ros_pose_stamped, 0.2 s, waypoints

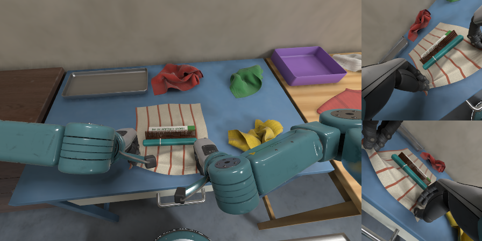R 354 -82 793, 2 0 -100, 100 0 2, 18, tips 15 32 122, 21 64 124, 4 66 124. L 374 102 824, -17 0 -99, -99 0 17, 0, tips 17 -40 126, 24 -51 126, 4 -47 125. Base. Head -6 54. Camera 178 -7 1261, 58 -6 -81, -10 -99 0
right_pose: {position: {x: 0.3542, y: -0.0823, z: 0.7932}, orientation: {x: 0.708, y: 0.707, z: 0.007, w: 0.008}}
right_gripper: {position: 0.0184}
right_thumb: {thumb_x: 0.0153, thumb_y: 0.0318, thumb_z: 0.1221}
right_index: {index_x: 0.0210, index_y: 0.0639, index_z: 0.1240}
right_middle: {middle_x: 0.0037, middle_y: 0.0665, middle_z: 0.1241}
left_pose: {position: {x: 0.3744, y: 0.1018, z: 0.8239}, orientation: {x: 0.703, y: -0.706, z: -0.061, w: 0.061}}
left_gripper: {position: 0.0000}
left_thumb: {thumb_x: 0.0167, thumb_y: -0.0404, thumb_z: 0.1260}
left_index: {index_x: 0.0239, index_y: -0.0513, index_z: 0.1261}
left_middle: {middle_x: 0.0043, middle_y: -0.0472, middle_z: 0.1251}
base: {forward: 0.0000, left: 0.0000, turn_left: 0.000}
head: {pan: -0.100, tilt: 0.948}

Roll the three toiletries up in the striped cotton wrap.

right_pose: {position: {x: 0.3546, y: -0.0835, z: 0.7908}, orientation: {x: 0.708, y: 0.706, z: 0.006, w: 0.009}}
right_gripper: {position: 0.0208}
right_thumb: {thumb_x: 0.0153, thumb_y: 0.0290, thumb_z: 0.1242}
right_index: {index_x: 0.0210, index_y: 0.0653, index_z: 0.1249}
right_middle: {middle_x: 0.0037, middle_y: 0.0650, middle_z: 0.1249}
left_pose: {position: {x: 0.3747, y: 0.1017, z: 0.8239}, orientation: {x: 0.703, y: -0.706, z: -0.061, w: 0.061}}
left_thumb: {thumb_x: 0.0165, thumb_y: -0.0618, thumb_z: 0.1181}
left_index: {index_x: 0.0198, index_y: -0.0372, index_z: 0.1201}
left_middle: {middle_x: 0.0047, middle_y: -0.0414, middle_z: 0.1220}
base: {forward: 0.0002, left: 0.0001, turn_left: 0.000}
